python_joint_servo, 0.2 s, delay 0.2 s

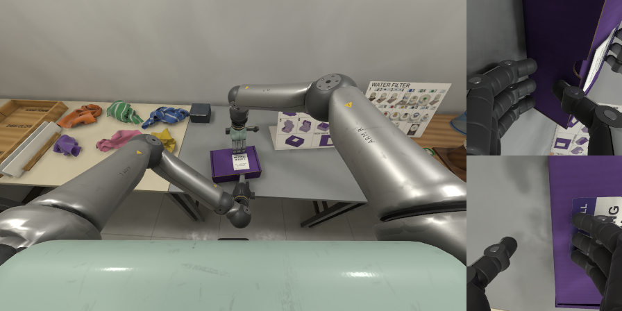R joints 90 1 -120 61 -60 10 -34, 629 -18 916, 9 1 -100, -98 -15 -9, 59, tips 0 -39 145, 23 37 146, 0 38 146, -23 37 146. L joints 66 6 -131 106 2 -91 -49, 442 -45 868, 82 -10 -57, 57 4 82, 16, tips 0 17 145, 23 -17 147, 0 -17 147, -23 -16 147. Torso joints 841. Base. Head 0 56. Camera 126 1 1556, 56 0 -83, 0 -100 0
right.servo_j([1.573, 0.011, -2.102, 1.057, -1.043, 0.179, -0.601])
right.gripper.move(0.059)
right.move_thumb(0.000, -0.039, 0.145)
right.move_index(0.023, 0.037, 0.146)
right.move_middle(0.000, 0.038, 0.146)
right.move_ring(-0.023, 0.037, 0.146)
left.servo_j([1.149, 0.110, -2.292, 1.853, 0.040, -1.580, -0.855])
left.gripper.move(0.016)
left.move_thumb(0.000, 0.017, 0.145)
left.move_index(0.023, -0.017, 0.147)
left.move_middle(0.000, -0.017, 0.147)
left.move_ring(-0.023, -0.016, 0.147)
torso.move(0.841)
base.move(0.000, 0.000, 0.000)
head.move(0.003, 0.976)

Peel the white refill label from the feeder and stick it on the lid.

right.servo_j([1.577, 0.063, -2.083, 1.186, -1.042, 0.108, -0.546])
right.gripper.move(0.061)
right.move_index(0.023, 0.041, 0.147)
right.move_middle(0.000, 0.040, 0.147)
right.move_ring(-0.023, 0.039, 0.147)
left.servo_j([1.149, 0.112, -2.291, 1.853, 0.039, -1.579, -0.856])
left.gripper.move(0.018)
left.move_thumb(0.000, 0.019, 0.145)
left.move_index(0.023, -0.016, 0.146)
left.move_middle(0.000, -0.016, 0.147)
left.move_ring(-0.023, -0.017, 0.147)
